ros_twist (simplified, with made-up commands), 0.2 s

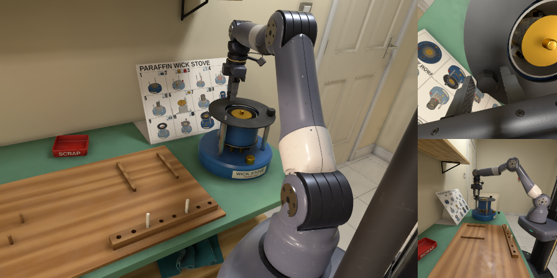R 526 -360 216, 0 1 -100, -75 66 0, 40. Base. Camera -44 524 650, 51 -69 -51, -77 -64 10

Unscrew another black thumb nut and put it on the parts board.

twist: {linear: {x: 0.004, y: -0.001, z: 0.001}, angular: {x: 0.00, y: 0.01, z: -2.02}}
gripper: {position: 0.040}
cmd_vel: {linear: {x: 0.000, y: 0.000}, angular: {z: 0.00}}
